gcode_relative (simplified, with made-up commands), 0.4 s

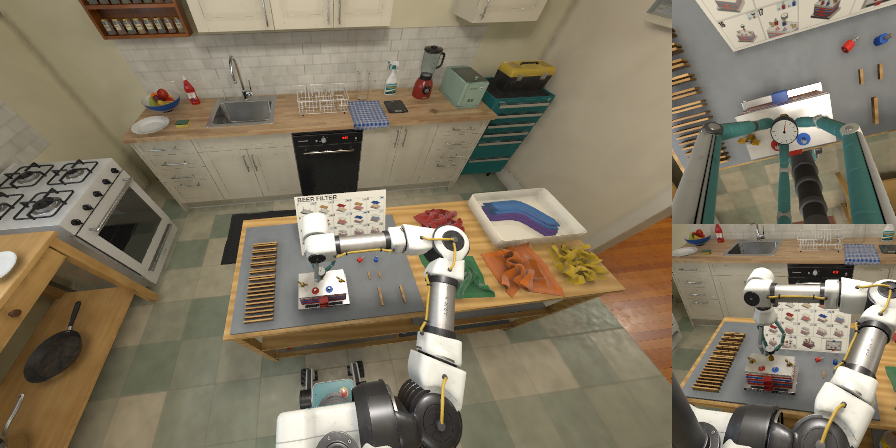R 482 5 177, 0 0 -100, -70 -71 0, 36, tips 0 -24 198, 22 13 199, -20 12 198. Base. Camera 89 -14 1000, 60 -7 -80, -11 -99 0

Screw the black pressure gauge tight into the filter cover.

G91 G1 X-0.8 Y0.2 Z-0.1 A0.0 B0.1 C-41.8 S20.7
